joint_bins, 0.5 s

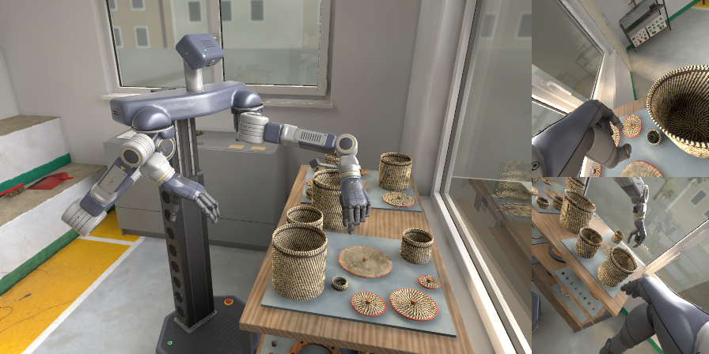R joints 83 63 -51 119 94 -98 -15, 360 -280 262, 2 3 -100, 71 70 3, 96, tips 15 -12 123, 21 106 124, 4 106 125, -13 107 122, -28 104 102. L joints -37 98 102 60 -66 -69 -73, 657 47 205, 3 -3 -100, -74 67 -4, 16, tips 15 -25 124, 15 -68 126, 7 -44 75, -10 -41 66, -21 -39 59. Torso joints 636. Base. Camera 1110 -789 752, -63 67 -39, 73 68 -1

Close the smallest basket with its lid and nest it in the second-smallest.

128 128 128 128 128 128 127 255 128 128 128 128 128 128 128 128 128 128 128 128 128 128 128 134 141 118 191 128 118 114 41 128 128 128 128 128 128 128 128 128 128 128 128 128 128 128 128 128 128 128
